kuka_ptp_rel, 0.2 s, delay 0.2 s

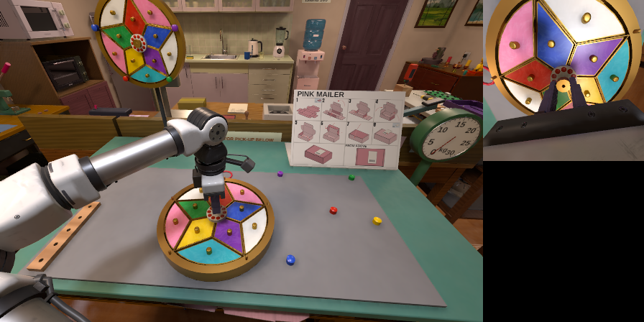R joints -79 108 74 120 66 93 -148, 616 99 947, 0 0 -100, -97 -24 0, 24. Torso joints 533. Base. Head 4 35. Camera 258 6 1341, 82 6 -57, 7 -100 0

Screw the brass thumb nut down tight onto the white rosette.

PTP_REL {A1 0.28, A2 -1.11, A3 0.05, A4 0.24, A5 0.93, A6 0.51, A7 5.53}
GRIP(19.3)
